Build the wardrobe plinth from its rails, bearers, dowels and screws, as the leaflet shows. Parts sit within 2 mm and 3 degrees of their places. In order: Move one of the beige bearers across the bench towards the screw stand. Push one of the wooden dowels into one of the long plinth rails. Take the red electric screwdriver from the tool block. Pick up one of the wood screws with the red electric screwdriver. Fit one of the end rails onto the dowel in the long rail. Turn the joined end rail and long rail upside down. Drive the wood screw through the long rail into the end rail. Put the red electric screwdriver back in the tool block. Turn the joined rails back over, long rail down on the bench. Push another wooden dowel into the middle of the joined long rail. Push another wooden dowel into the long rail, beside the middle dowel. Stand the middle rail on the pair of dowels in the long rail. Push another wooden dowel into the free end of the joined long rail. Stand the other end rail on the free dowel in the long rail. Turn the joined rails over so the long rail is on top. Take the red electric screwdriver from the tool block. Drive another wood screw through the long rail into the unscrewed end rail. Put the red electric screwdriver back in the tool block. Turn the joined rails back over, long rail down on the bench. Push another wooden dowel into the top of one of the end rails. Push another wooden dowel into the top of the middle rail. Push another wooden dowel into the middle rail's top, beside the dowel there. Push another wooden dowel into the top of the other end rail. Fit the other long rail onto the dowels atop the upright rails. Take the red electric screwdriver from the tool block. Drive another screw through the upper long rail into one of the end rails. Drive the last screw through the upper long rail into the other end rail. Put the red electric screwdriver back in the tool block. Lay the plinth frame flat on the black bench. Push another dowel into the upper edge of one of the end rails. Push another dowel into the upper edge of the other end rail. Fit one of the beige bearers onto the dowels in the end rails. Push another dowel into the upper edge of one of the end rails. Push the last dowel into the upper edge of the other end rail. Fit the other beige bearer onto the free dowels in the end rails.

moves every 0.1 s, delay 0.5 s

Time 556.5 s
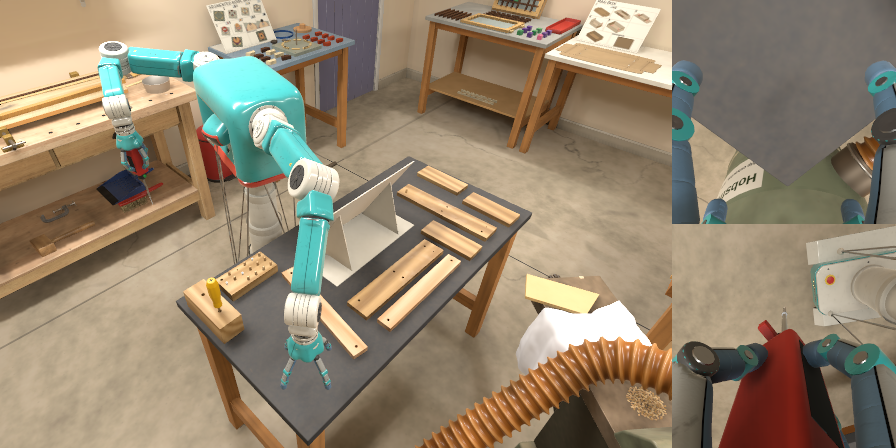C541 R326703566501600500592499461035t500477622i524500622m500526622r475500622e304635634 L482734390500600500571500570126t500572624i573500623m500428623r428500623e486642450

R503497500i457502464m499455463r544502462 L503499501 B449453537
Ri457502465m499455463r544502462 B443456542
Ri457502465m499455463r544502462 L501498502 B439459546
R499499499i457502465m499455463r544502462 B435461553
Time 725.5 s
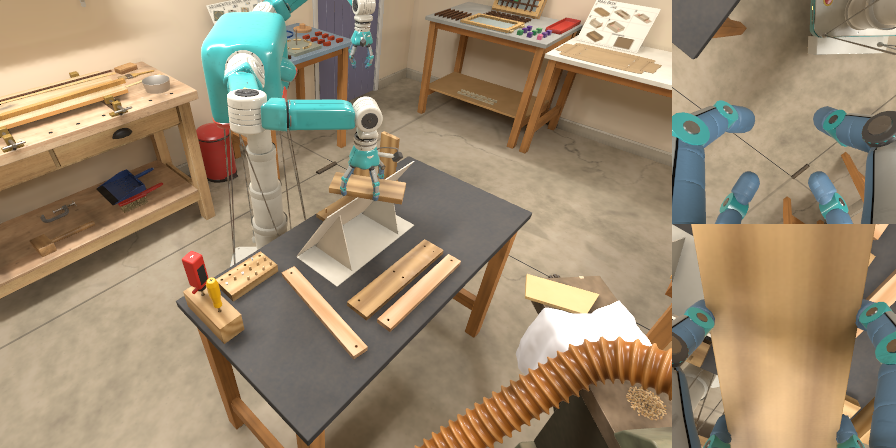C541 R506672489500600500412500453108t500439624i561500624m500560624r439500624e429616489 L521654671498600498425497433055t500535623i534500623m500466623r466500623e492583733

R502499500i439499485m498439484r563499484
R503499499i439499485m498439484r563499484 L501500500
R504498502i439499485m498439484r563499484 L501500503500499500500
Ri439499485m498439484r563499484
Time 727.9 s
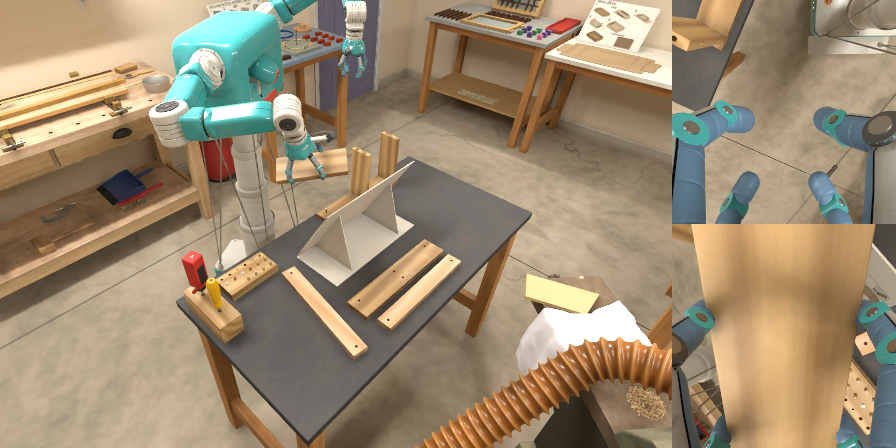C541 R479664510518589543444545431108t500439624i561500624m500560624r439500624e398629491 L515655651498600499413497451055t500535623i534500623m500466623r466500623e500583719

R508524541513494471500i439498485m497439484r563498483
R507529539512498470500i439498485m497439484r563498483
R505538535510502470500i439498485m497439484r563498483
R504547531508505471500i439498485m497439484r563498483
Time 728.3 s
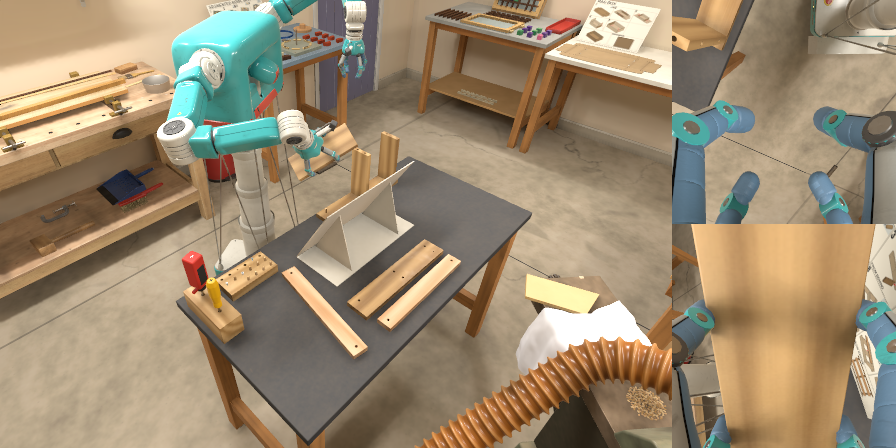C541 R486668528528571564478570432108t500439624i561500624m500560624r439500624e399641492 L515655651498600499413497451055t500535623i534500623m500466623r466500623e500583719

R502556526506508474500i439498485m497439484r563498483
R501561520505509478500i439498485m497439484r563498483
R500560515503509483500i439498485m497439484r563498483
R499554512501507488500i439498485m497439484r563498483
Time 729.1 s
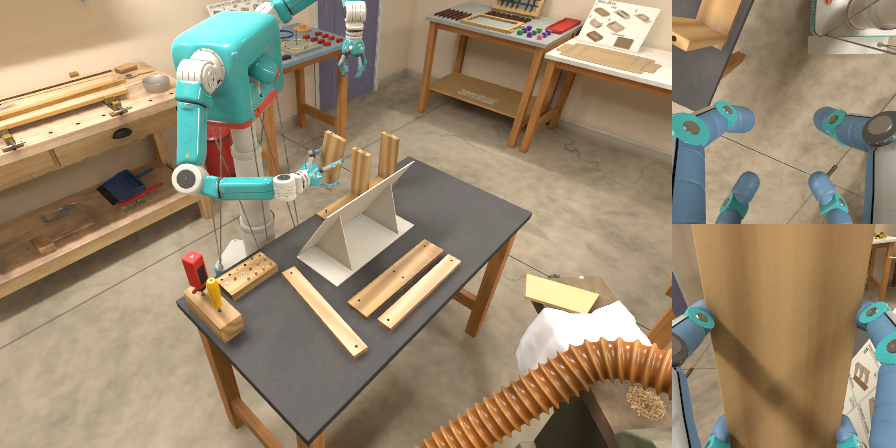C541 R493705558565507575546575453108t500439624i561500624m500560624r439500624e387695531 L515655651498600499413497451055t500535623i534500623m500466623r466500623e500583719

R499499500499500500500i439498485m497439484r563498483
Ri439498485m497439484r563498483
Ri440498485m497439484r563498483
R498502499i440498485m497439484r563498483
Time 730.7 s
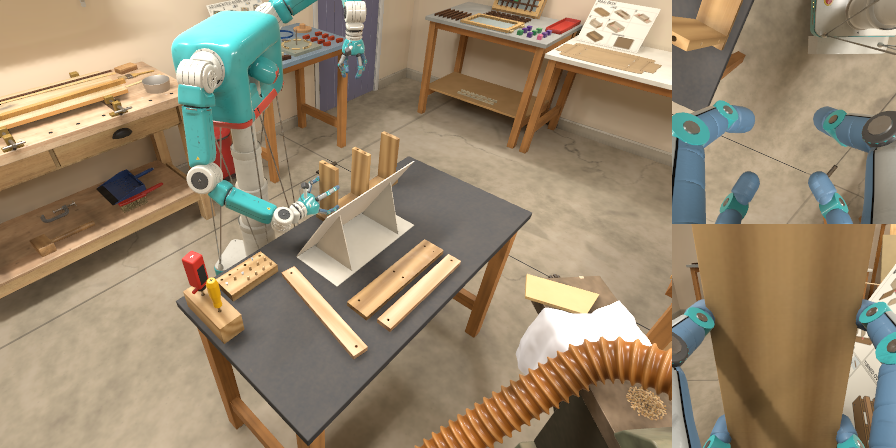C541 R492728559570499571552570451108t500439624i561500624m500560624r439500624e392700542 L515655651498600499413498451055t500535623i534500623m500466623r466500623e500583719

Ri440497486m496440485r563497483
Ri440497486m496440485r564497483
R498505499i440497486m496440485r564497483
R498508500i440497486m496440485r564497483
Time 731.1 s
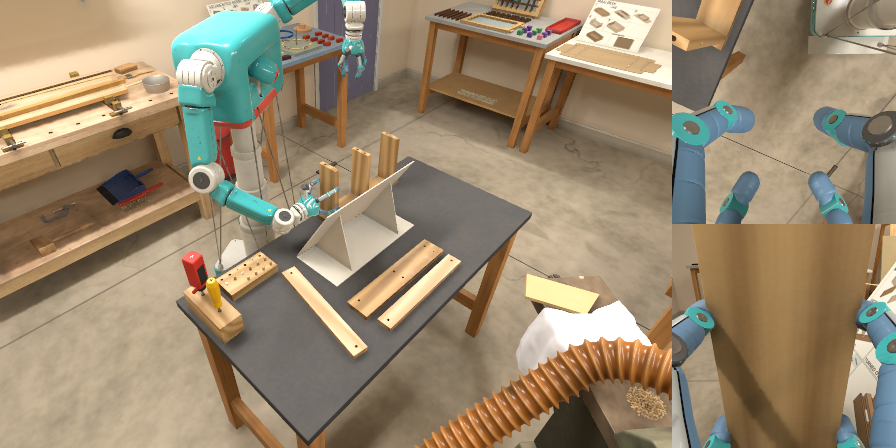C541 R492729559570498572552570451108t500439624i561500624m500560624r439500624e393700542 L515655651498600499413498451055t500535623i534500623m500466623r466500623e500583719

R498511500i440497486m496440485r564497483
R498514500i440497486m496440485r563497483
R497516500i440497486m496440485r563497483
R497516500i438500485m500438484r562500484
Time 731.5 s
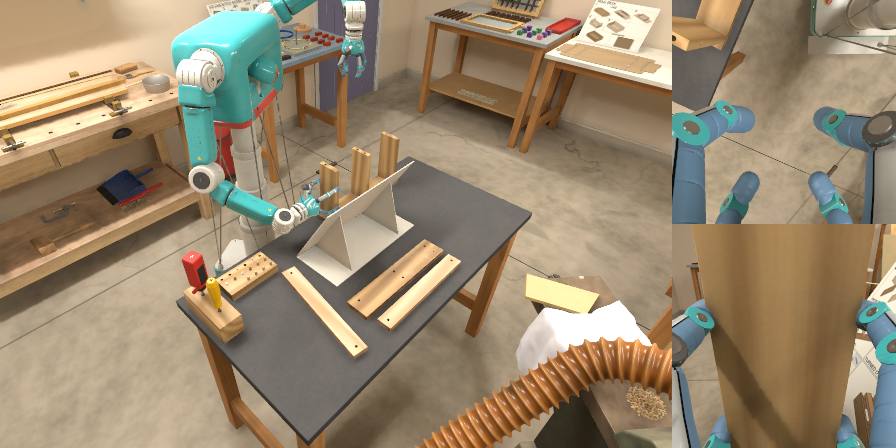C541 R493730559570499572552570451108t500439624i561500624m500560624r439500624e393700542 L515655651498600499413498451055t500535623i534500623m500466623r466500623e500583719

R497516500499500501500
hold
hold
R497514500
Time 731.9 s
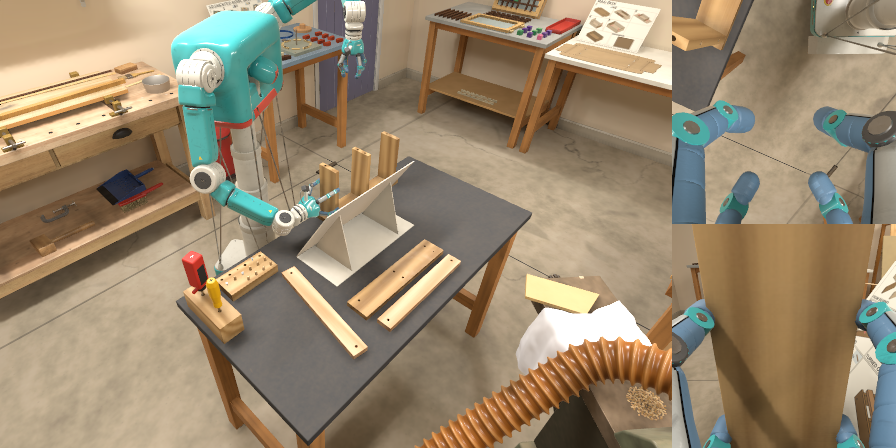C541 R493731559570498572552570451108t500439624i561500624m500560624r439500624e395700543 L515654651498600499413498451055t500535623i534500623m500466623r466500623e500583719

R497517500
R497519500
R497519500
hold
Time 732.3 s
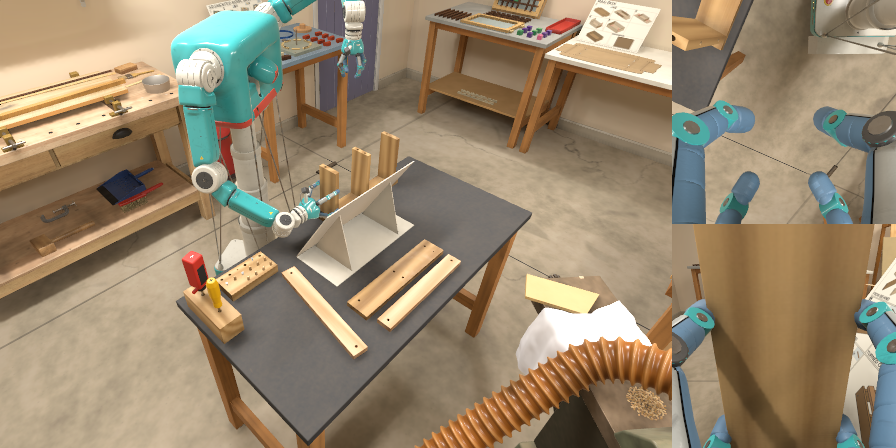C541 R493732559570497572553570451108t500439624i561500624m500560624r439500624e395700543 L515655651498600499413498451055t500535623i534500623m500466623r466500623e500583719

hold
R497517500
R497512500
R497507499
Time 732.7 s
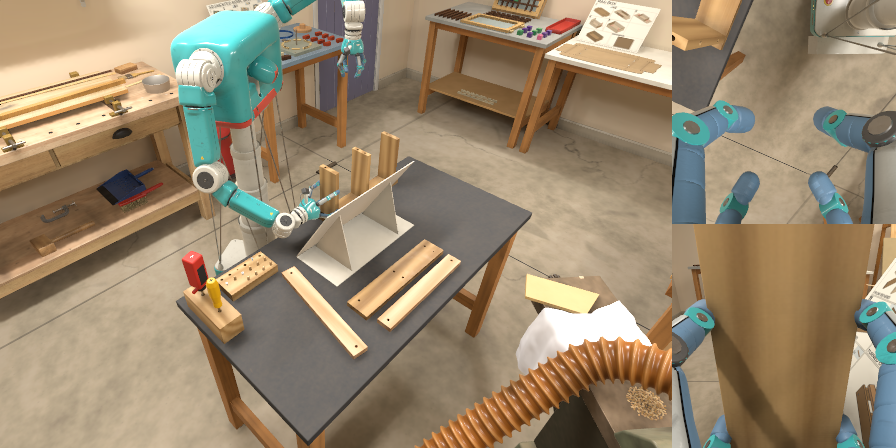C541 R493733559570497572553570452107t500439624i561500624m500560624r439500624e396700543 L514654651498600499413498451055t500535623i534500623m500466623r466500623e500583719

R497502499
R497498500
R497498500
hold
hold
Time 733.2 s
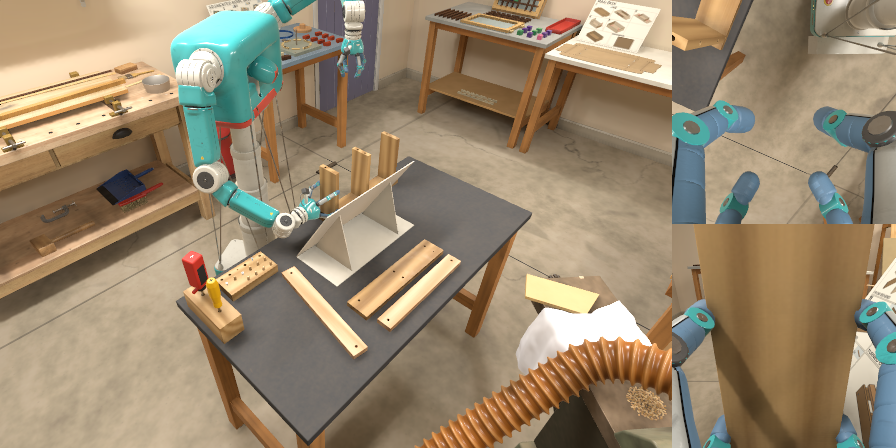C541 R493733559570498572553569451107t500439624i561500624m500560624r439500624e395701543 L515655651498600499413498451055t500535623i534500623m500466623r466500623e500583719

R498499499t500533499i451500493m500451493r549500493
R498499498t500511501i483500501m500483501r517500501
R497499498t500499500i501500500m500501500r499500500
R496499496t500498500i502500500m500502500r498500500
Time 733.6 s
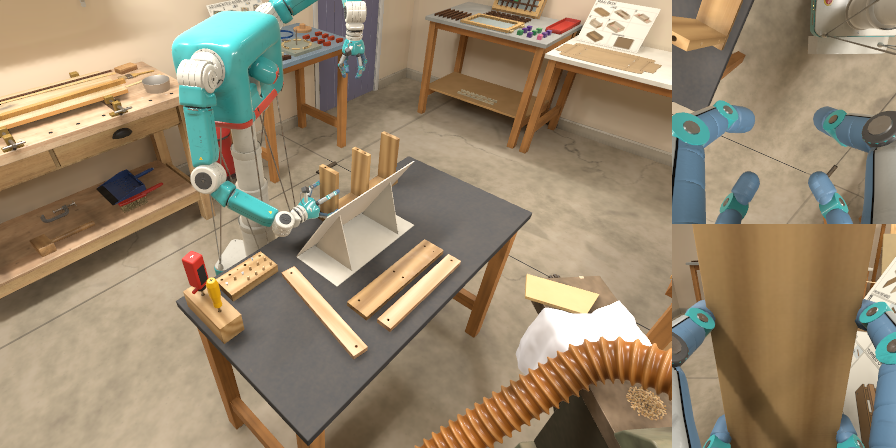C541 R492733559570499571552569450107t500440624i561500624m500560624r439500624e394701543 L515655651498600499413497451055t500535623i534500623m500466623r466500623e500583719

R491498491t500497500i502500501m500502501r497500501
R485495485t500497500i503500501m500503501r497500501
R482485482t500490499i507500500m500508500r493500500
R483475483t500492499
R489472488i504500499
R495475495
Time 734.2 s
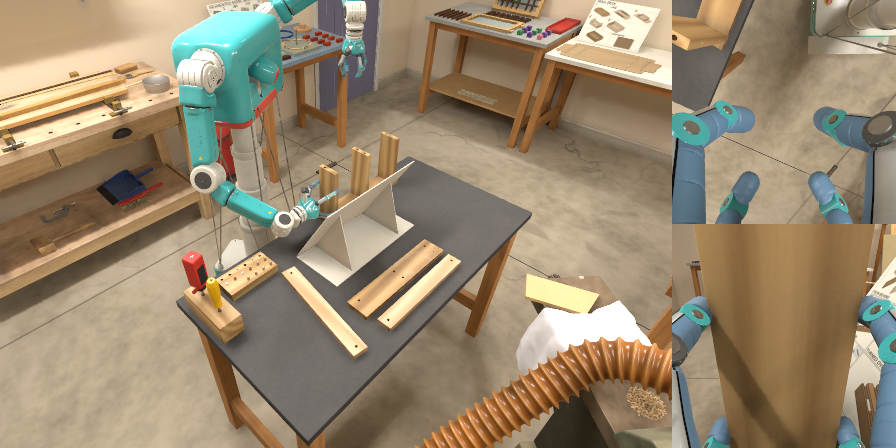C541 R491732558570499572552570450115t500435624i565500624m500564624r435500624e393700542 L515655651498600499413497451055t500535623i534500623m500466623r466500623e500583719

R499485500
hold
Ri501500500
hold
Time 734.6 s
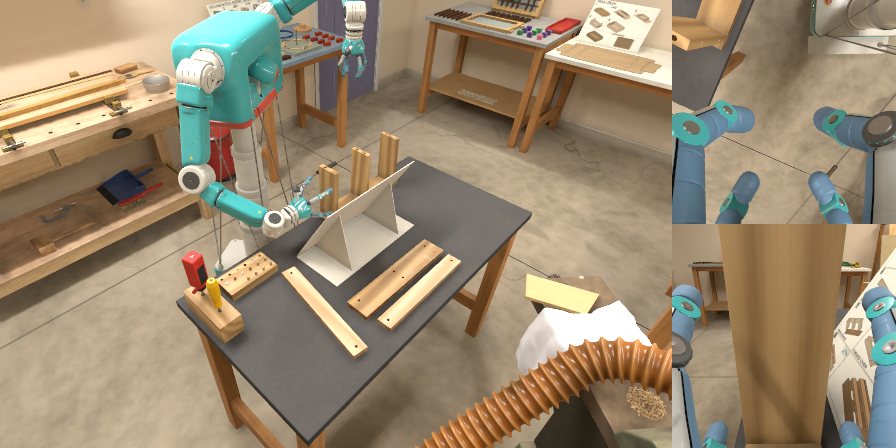C541 R484724551570499572552570450126t500427623i572500624m500572624r428500624e384698537 L515655651498600499413497451055t500535623i534500623m500466623r466500623e500583719

B499500499
B495500490
B487500474
R497498500 L497498500 B478501455
R495497500 B471500442
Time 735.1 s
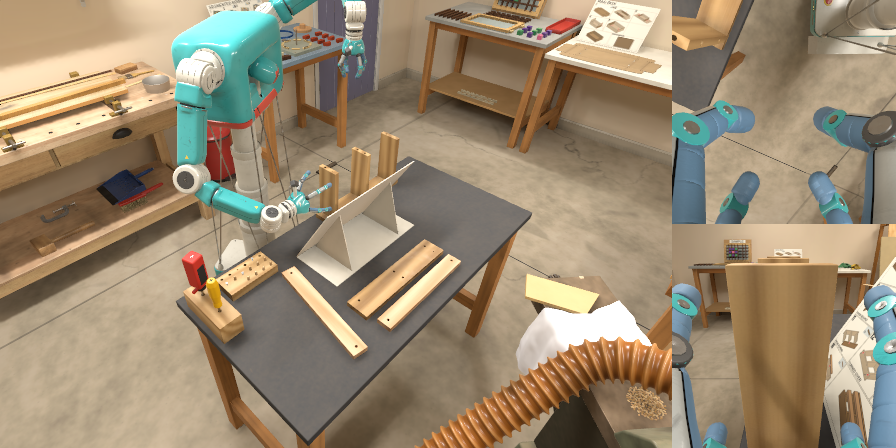C541 R484720551570499572552570450126t500427623i572500623m500572624r428500624e382697536 L515655651498600499413497451055t500535623i534500623m500466623r466500623e500583719

B469498435
R500499499 B470497431
L502500498 B475497431
B482497441
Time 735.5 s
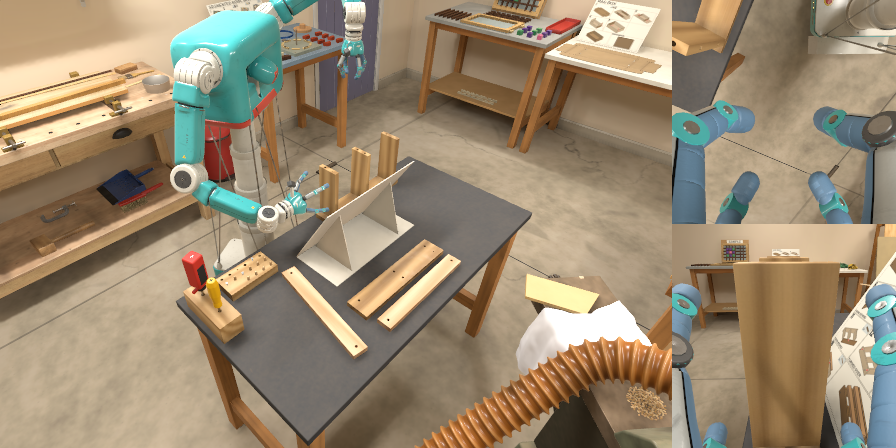C541 R477721549573499569549570448126t500427623i573500623m500572624r428500624e371697540 L513655648497600499411497455055t500535623i534500623m500466623r466500623e500583716

L500499500 B491496461
R502500500
R503500500 L503500500
L501499503
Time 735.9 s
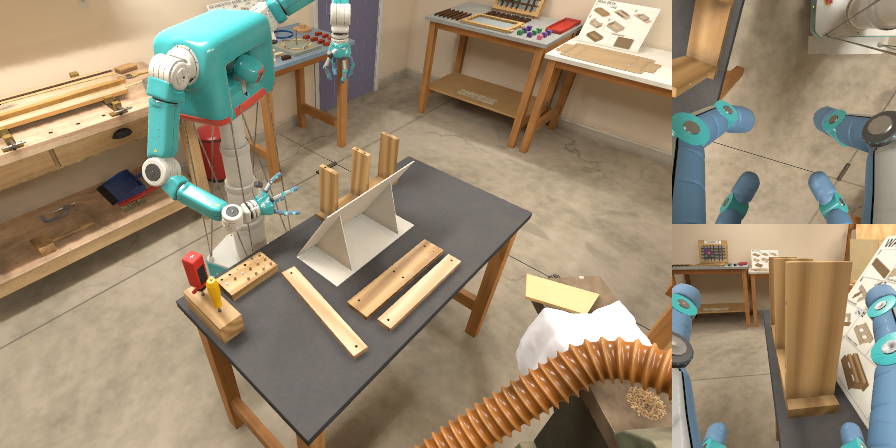C541 R455720546580499560543570443126t500427623i573500623m500572624r428500624e352697548 L501654640498600499406498465055t500535623i534500623m500466623r466500623e497583710

hold
R498498502
hold
L501500499
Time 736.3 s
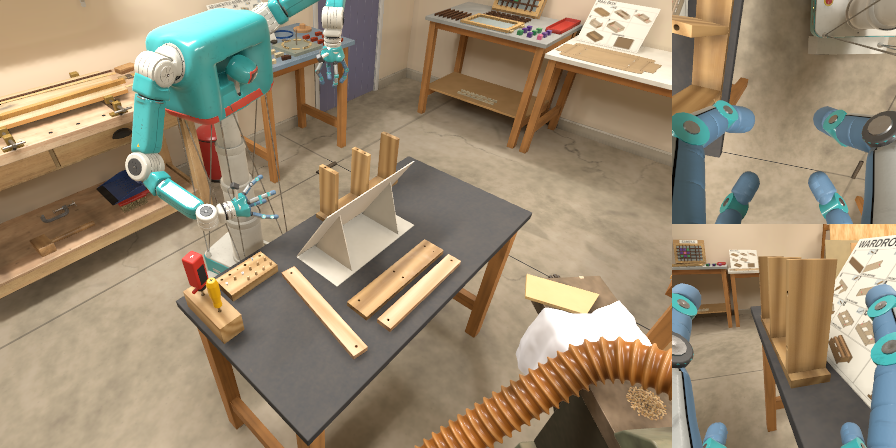C541 R441720542586499551537570439126t500427623i573500623m500572624r428500624e339697555 L497655630498600500403498475055t500535623i534500623m500466623r466500623e500583700

hold
hold
Rt500504501i496500500m500497500r503500500 L491493500502496506500 B500500500
Rt500513501i488500500m500489500r511500500 L483488500504492513500
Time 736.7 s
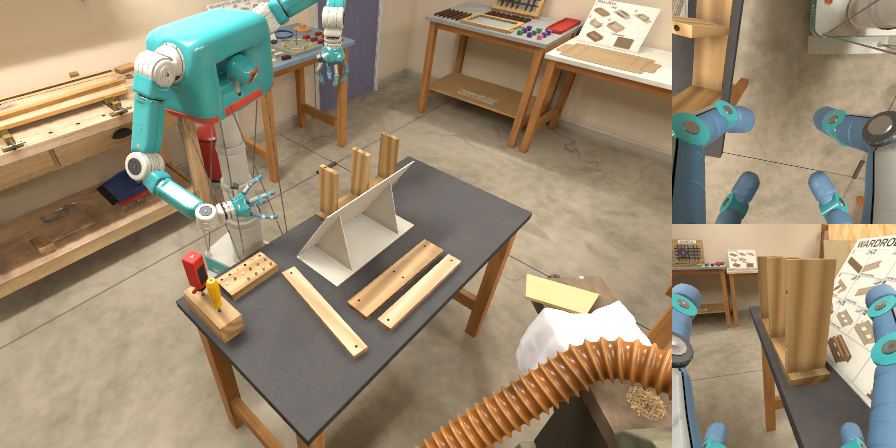C541 R440720542586499551537570439126t500427623i573500623m500572624r428500624e339697555 L496654631498600499403498475055t500535623i534500623m500466623r466500623e500583701

Rt500512500m500489499r511500499 L476484499505488519500
Rt500509499i491500499m500491499r510500499 L469480499507485523500
Rt500506499i490500499m500491499r510500499 L466477499508484526500
Rt500506500i490500500m500489500r511500500 L467477498508483527500
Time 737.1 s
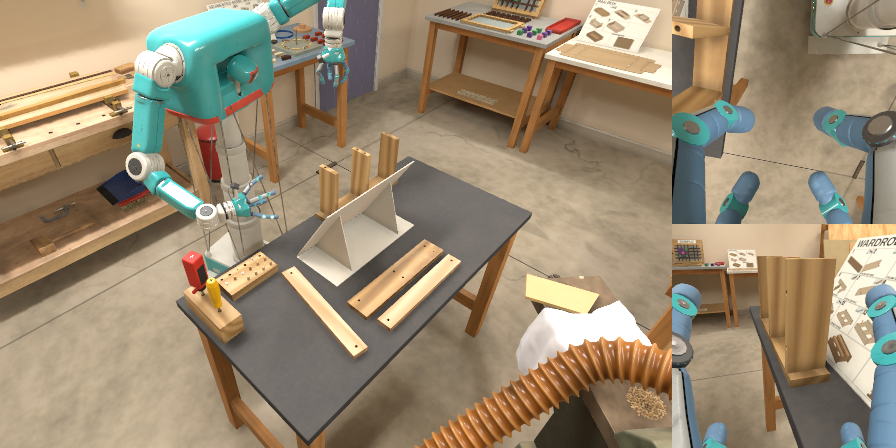C541 R440720542586499551537570439126t500427623i573500624m500572624r428500624e339697555 L496654631497600500403497475055t500535623i534500623m500466623r466500623e500583700

Rt500506500i489500500m500488500r512500500 L469478496509483527500e503506497
Rt500506500i488500500m500488500r512500500 L471479495510484527500e503507496
Rt500507500i489500500m500488500r512500500 L473479492510484526500
Rt500508500i488500500m500489500r511500500 L475479491510484526500
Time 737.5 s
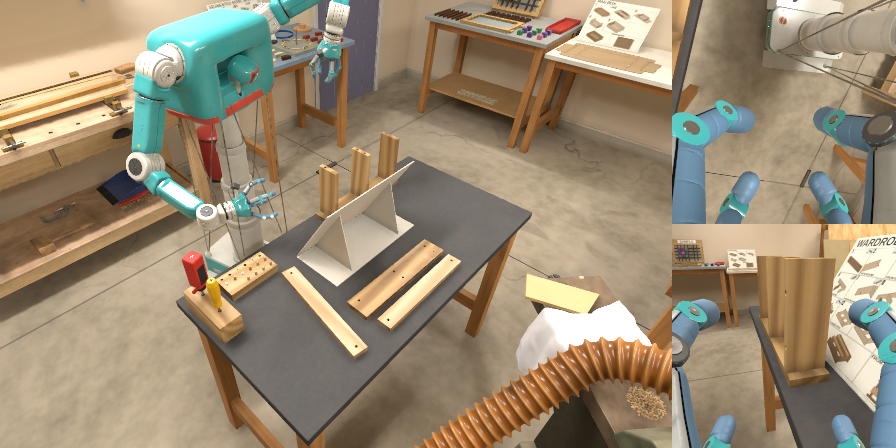C541 R441720542586499551537570439105t500441623i559500624m500559623r441500623e339697555 L484647630467594505415472455055t500535623i534500623m500466623r466500623e501585698

Rt500508500i495500500m500495500r505500500 L478480489511484527500
Rt500508500i495500500m500495500r504500500 L481481487512485527500
Rt500504500i498500500m500498500r501500500 L484482486512485527500e505514498
Rt500509498i483500496m500483496r517500496 L487482485512486527500
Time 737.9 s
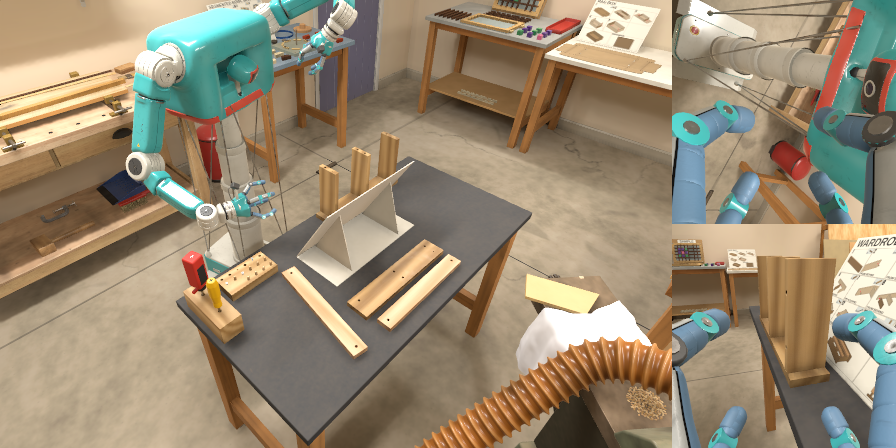C541 R441720542586499551537570439086t500447623i547500623m500547623r453500623e339697555 L472638629435576505441454434055t500535623i534500623m500466623r466500623e502587697

Rt500503500i498500500m500499500r501500500 L491484485512486527500
Rt500504499i496500499m500496499r504500499 L496486484513487527500
Rt500501501i506500501m500506501r493500501 L500487482513487527500
L503489481513488527500e505520500
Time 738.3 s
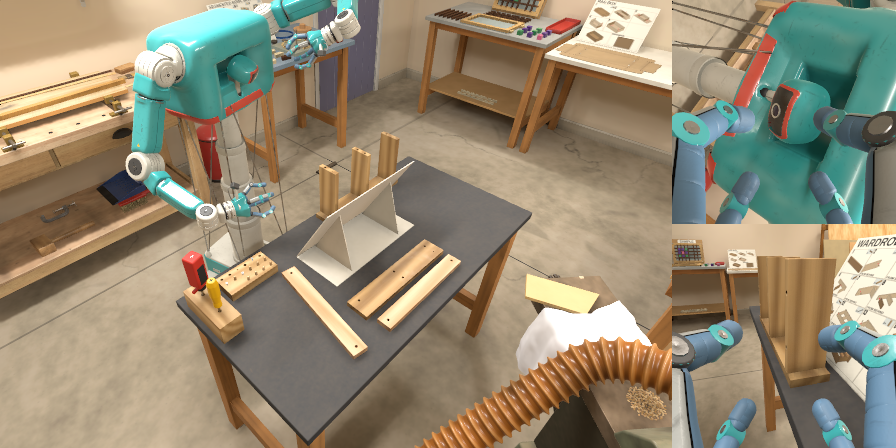C541 R441720542586499551537570439067t500457623i538500623m500538623r462500623e339697555 L462629624410544497479451416055t500535623i534500623m500466623r466500623e504593696

Rm500504501r496500501 L506492482512488527500e505522502
L509495483512488528500e505525503
L513499483512489528500e504527503
L516503483512490528500e503529503
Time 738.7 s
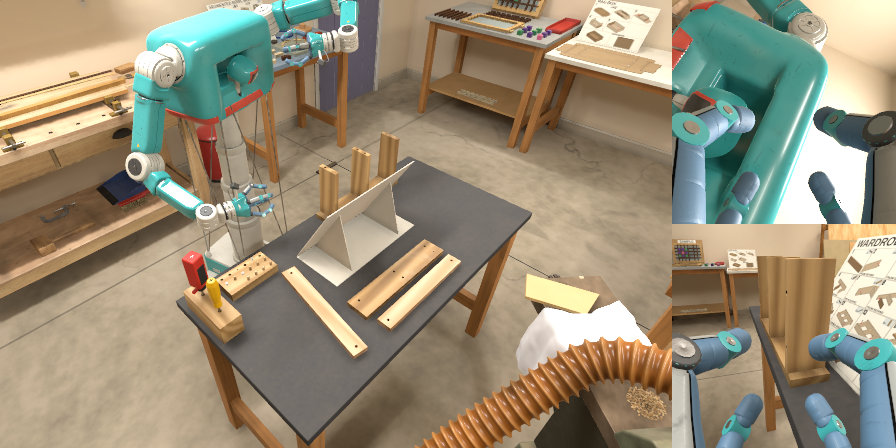C541 R441720542586499551537570439055t500463623i531500622m500531622r469500622e339697555 L458622616402508482515467407055t500535623i534500623m500466623r466500623e507601696

L518508484512490529500e502531503
L521511485512490529500e501531503
L524515486511490529500e500532505
L525519487511490529500
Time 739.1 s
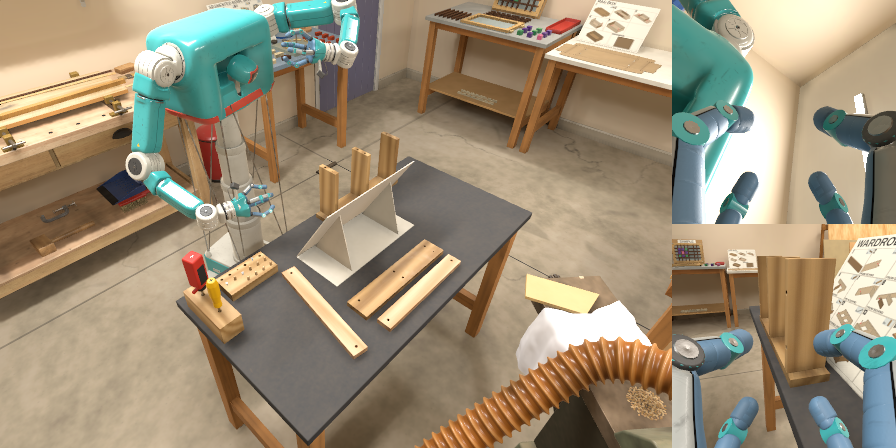C541 R441720542586499551537570439057t500464623i535500623m500535623r464500623e339697555 L461617607411474463539497408055t500535623i534500623m500466623r466500623e509610696

L525525489510490530500
L526530491509490530500
L527538495509491530500e492538505
L527545497508491530500e490537505
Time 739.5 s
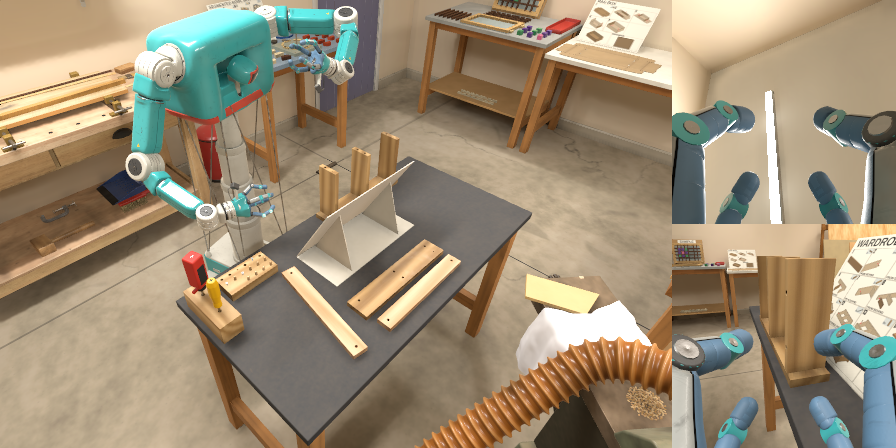C541 R441720542586499551537570439058t500464623i535500623m500535623r464500623e339697555 L471621599439447441545537419055t500535623i534500623m500466623r466500623e510627698

L527550499508490530500e487539505
L526553501507490530500e485539506
L523556504506490529500e483538505
L520559505506490528500e482536504
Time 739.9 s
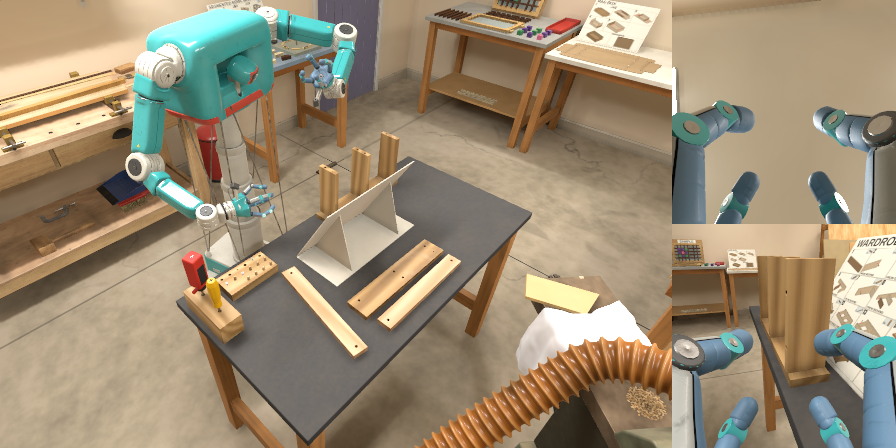C541 R441720542586499551537570439058t500464623i535500623m500535623r464500623e338697555 L482631594471438427535564432055t500535623i534500623m500466623r466500623e508640699

L516561508505490526500e480534504
L512562510504491524500e479533503
L509562512504491522500e478530503
L507562513503491521500e477529502
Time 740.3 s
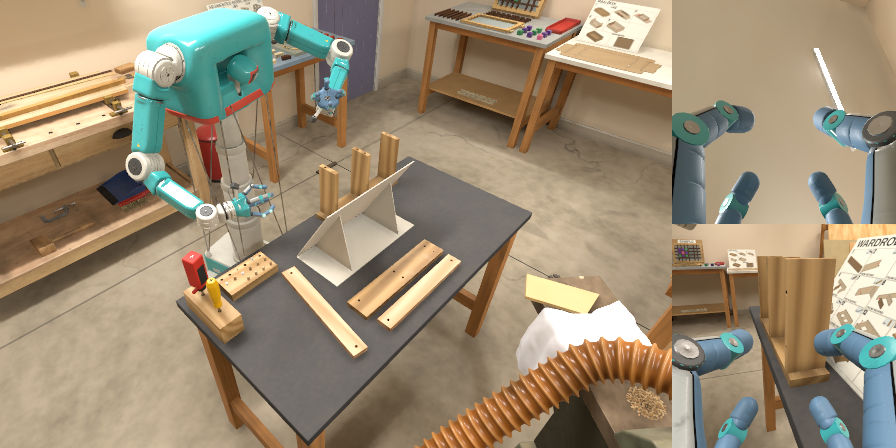C541 R441720542586499551537570439058t500464623i535500623m500535623r464500623e339697555 L495653593509443418510582444055t500535623i534500623m500466623r466500623e503656702

L506561513503491521500e477526500
L505562513503491521500e477524498
L505559513503492519500e478520497
L505556512502493518500e479518496
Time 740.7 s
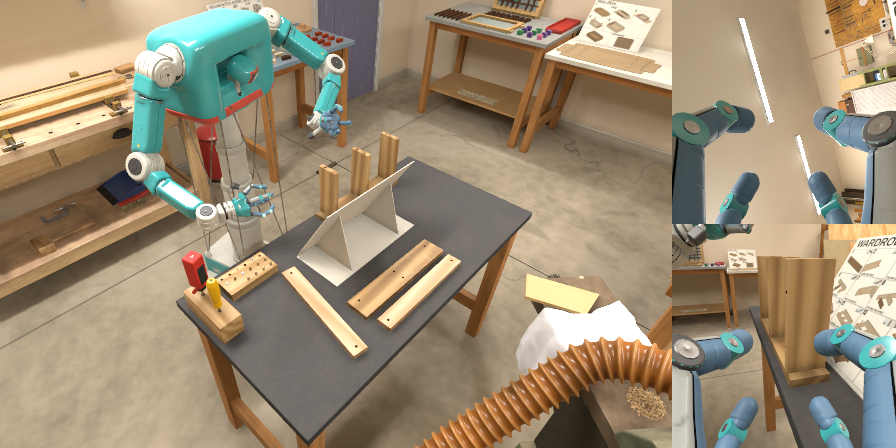C541 R441720542586499551537570439058t500464623i535500623m500535623r464500623e339697555 L503681596541460418484585450055t500535623i534500623m500466623r466500623e495671703

L505544509502494515500e484513495
L503530506502495511500e489508496
L502515504
hold
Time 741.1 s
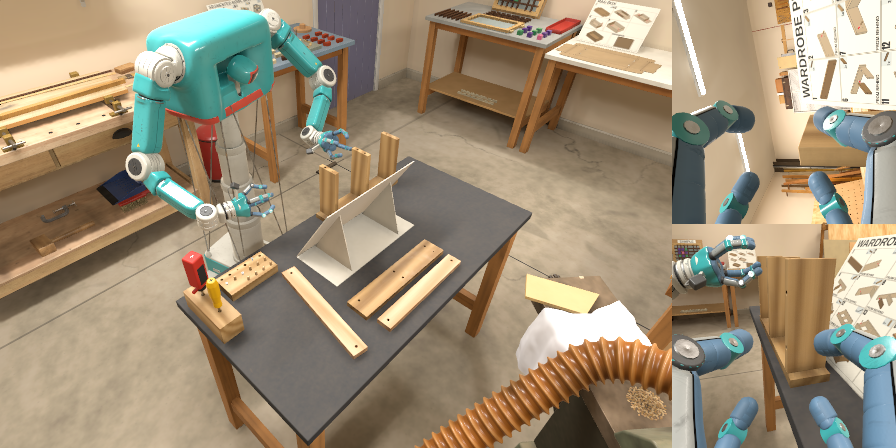C541 R441720542586499551537570439058t500464623i535500623m500535623r464500623e339697555 L507712602563483424462578451055t500535623i534500623m500466623r466500623e482685703

hold
hold
hold
hold
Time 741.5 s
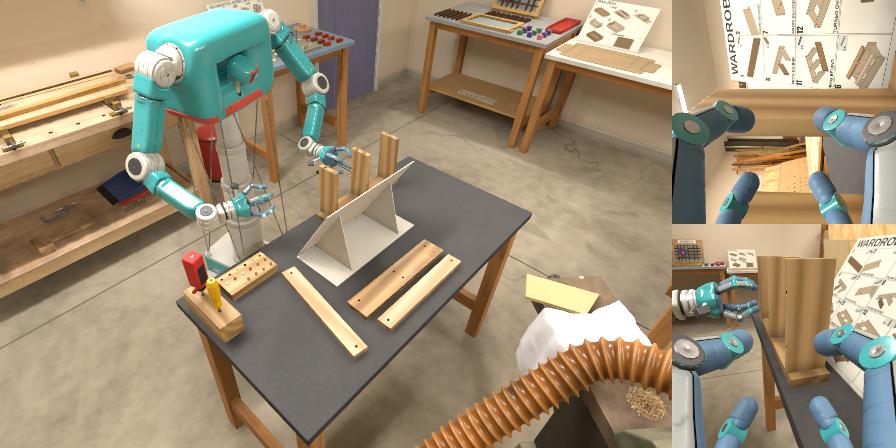C541 R441720542586499551537570439058t500464623i535500623m500535623r464500623e339697555 L509729606571497429452572449055t500535623i534500623m500466623r466500623e478689702

L500498500
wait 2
L505499492500500501500
L512501483500501501500
L519501477500501501500
L523500475
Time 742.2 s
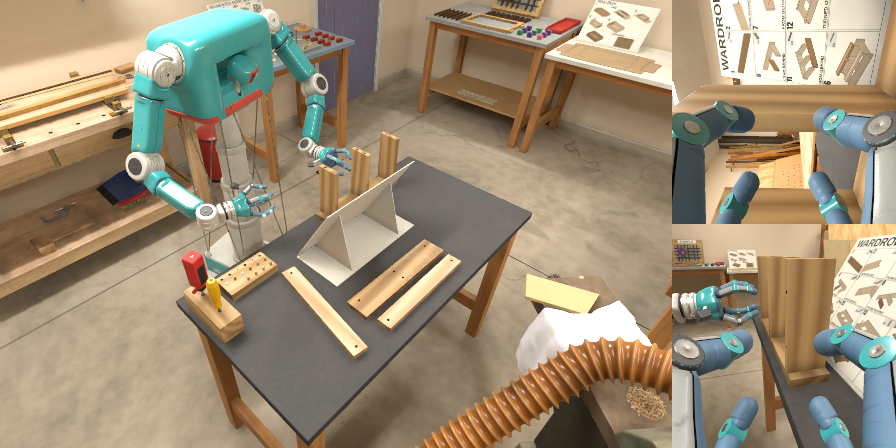C541 R441720542586499551537570439058t500464623i535500623m500535623r464500623e339697555 L509730606571498430452571449055t500535623i534500623m500466623r466500623e477689702

L521499478
L516499484
L508499492
hold
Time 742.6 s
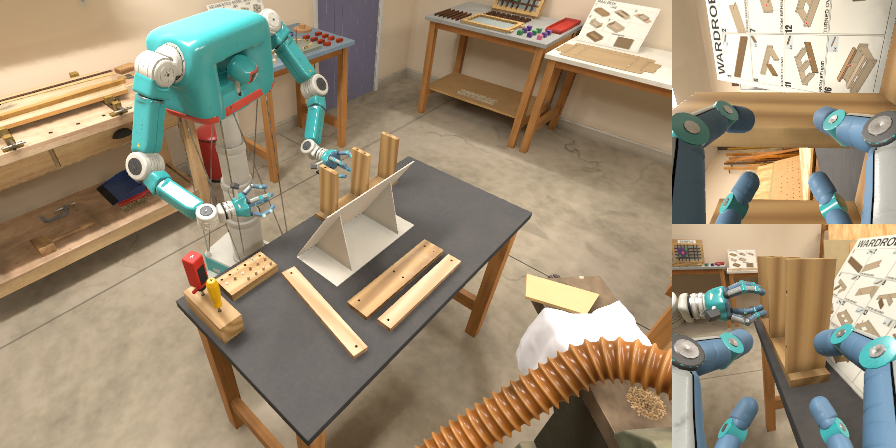C541 R441720542586499551537570439058t500464623i535500623m500535623r464500623e339697555 L514731600571499429450571450055t500535623i534500623m500466623r466500623e477688695

hold
hold
hold
hold
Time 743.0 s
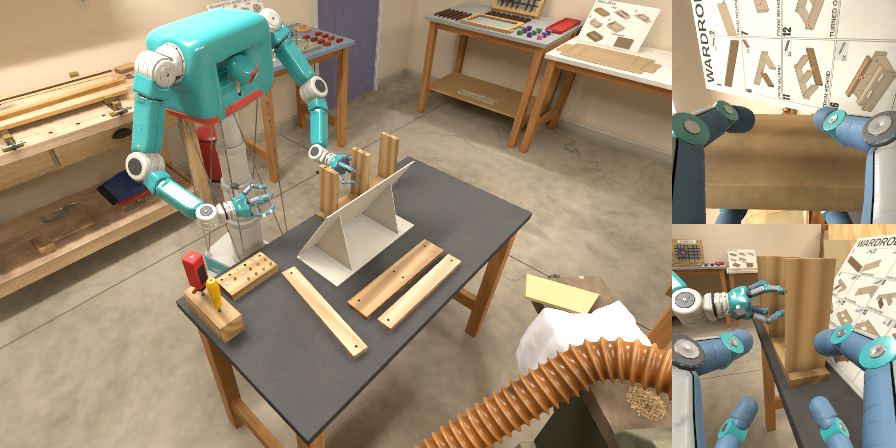C541 R441720542586499551537570439058t500464623i535500623m500535623r464500623e339697555 L521731592571499429450571449055t500535623i534500623m500466623r466500623e476687686

L499500501
hold
hold
hold
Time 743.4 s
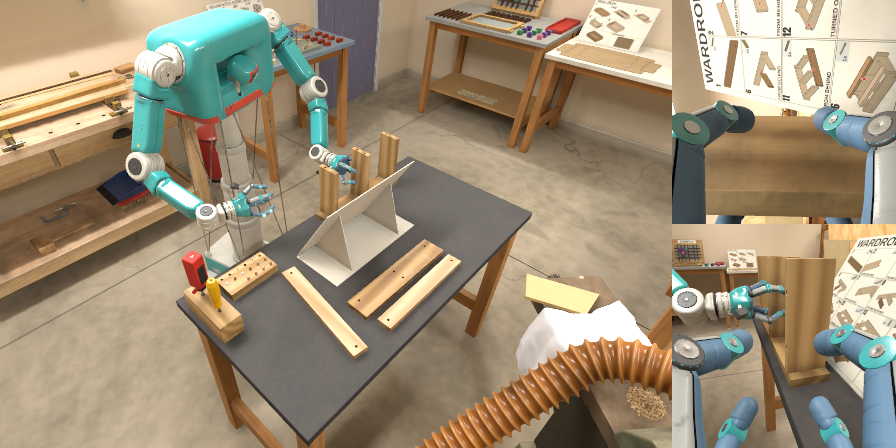C541 R441720542586499551537570439058t500464623i535500623m500535623r464500623e339697555 L521731592571499429450570450055t500535623i534500623m500466623r466500623e476687686

L500499499t500495500i496500500m500505500r506500500
hold
L500498499t500495500i496500500m500505500r506500500
L501498499t500495500i496500500m500505500r506500500
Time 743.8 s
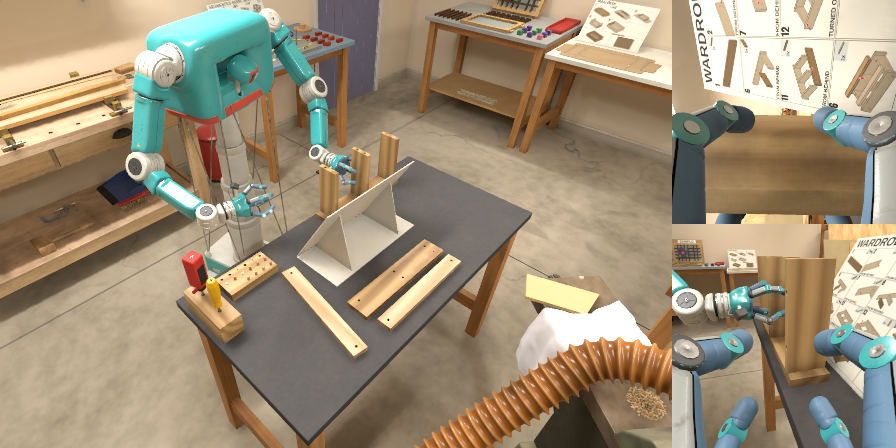C541 R441720542586499551537570439058t500464623i535500623m500535623r464500623e339697555 L521732593571499429450571450055t500535623i534500623m500466623r466500623e476687686

Lt500495500i496500500m500505500r506500500
Lt500495500i496500500m500505500r506500500
L501498500t500495500i496500500m500505500r506500500
L501498499t500495500i496500500m500505500r501500499
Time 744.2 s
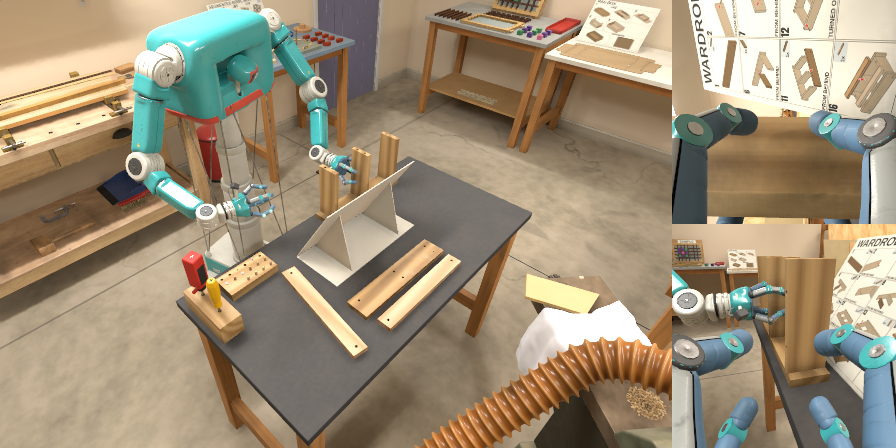C541 R441720542586499551537570439058t500464623i535500623m500535623r464500623e339697555 L521732592571499429450571450046t500530623i531500623m500470623r471500624e476687686

Lt500495500i496500500m500506500r500500499
L500499499t500495500i496500500m500506499
L500499499t500495500i496500500m500500499
L500499498t500501500i496500500
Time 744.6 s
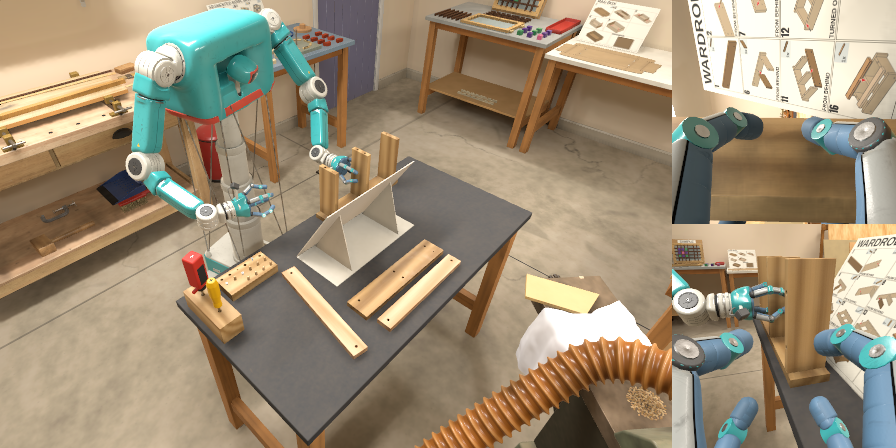C541 R441720542586499551537570439058t500464623i535500623m500535623r464500623e339697555 L522732592571499429450571450034t500524623i526500623m500476623r477500624e476686685

Li496500500
L500498499t500501500i496500500
L500498499i496500500
Li499500500
